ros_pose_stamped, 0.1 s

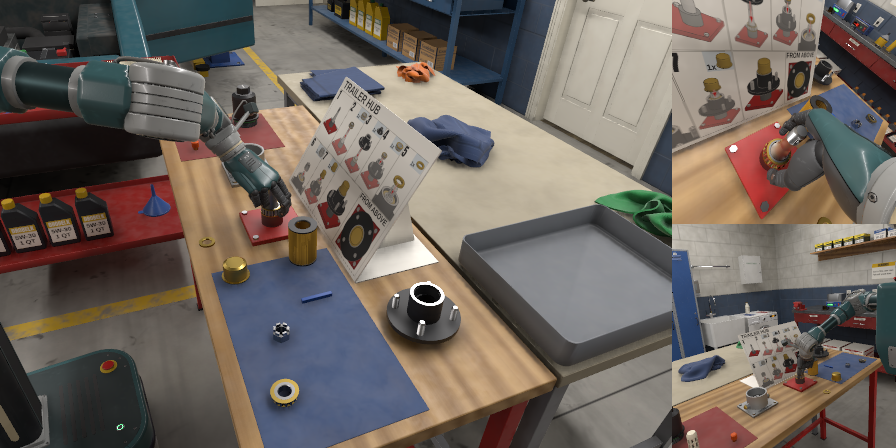R 555 -172 58, 20 9 -98, 44 -90 0, 56, tips 16 11 124, 24 82 125, 6 82 125, -10 42 58, -22 40 54. Base. Camera 237 -1024 633, 41 71 -57, 88 -47 4
pose: {position: {x: 0.5546, y: -0.1717, z: 0.0583}, orientation: {x: -0.968, y: -0.225, z: -0.108, w: 0.024}}
gripper: {position: 0.0558}
thumb: {thumb_x: 0.0157, thumb_y: 0.0114, thumb_z: 0.1244}
index: {index_x: 0.0237, index_y: 0.0825, index_z: 0.1250}
middle: {middle_x: 0.0062, middle_y: 0.0819, middle_z: 0.1251}
ring: {ring_x: -0.0097, ring_y: 0.0418, ring_z: 0.0576}
little: {little_x: -0.0219, little_y: 0.0404, little_z: 0.0536}
base: {forward: 0.0000, left: 0.0000, turn_left: 0.000}

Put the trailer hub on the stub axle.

pose: {position: {x: 0.5545, y: -0.1716, z: 0.0586}, orientation: {x: -0.968, y: -0.225, z: -0.109, w: 0.024}}
gripper: {position: 0.0602}
thumb: {thumb_x: 0.0157, thumb_y: 0.0087, thumb_z: 0.1243}
index: {index_x: 0.0237, index_y: 0.0842, index_z: 0.1249}
middle: {middle_x: 0.0062, middle_y: 0.0843, middle_z: 0.1250}
ring: {ring_x: -0.0097, ring_y: 0.0397, ring_z: 0.0618}
little: {little_x: -0.0209, little_y: 0.0396, little_z: 0.0587}
base: {forward: 0.0000, left: -0.0001, turn_left: 0.000}
